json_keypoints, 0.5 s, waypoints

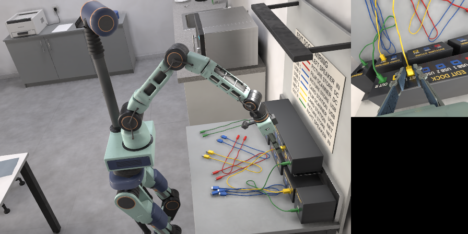R 662 -107 185, 39 1 -92, -1 100 0, 27. Base. Camera 313 -1231 1160, -6 83 -55, 99 -2 -13
{"arm": {"points": [615.9, -108.0, 296.0, 662.6, -130.8, 185.3, 662.0, -83.9, 185.3]}, "base": [0.0, 0.0, 0.000]}

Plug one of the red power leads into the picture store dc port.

{"arm": {"points": [566.0, -101.6, 335.9, 610.0, -129.6, 225.3, 614.7, -82.9, 225.3]}, "base": [-0.1, -0.3, 0.000]}
